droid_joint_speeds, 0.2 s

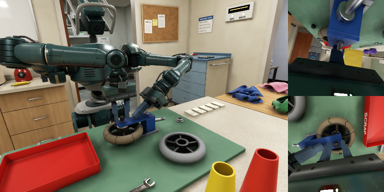R joints 105 18 -102 91 -76 83 -111, 461 -35 108, 0 0 -100, 1 -100 0, 32. L joints 83 45 -91 101 -54 42 -53, 462 21 100, 0 -82 -57, 100 1 0, 0. Torso joints 379. Base. Camera 970 -215 360, -83 46 -31, 49 87 -5

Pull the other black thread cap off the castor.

[0.00, 0.01, 0.00, 0.02, -0.01, -0.01, 0.01, 1.00, 0.00, 0.00, 0.00, 0.00, 0.00, 0.00, 0.00, 1.00, -0.001, 0.000, 0.000, 0.00]
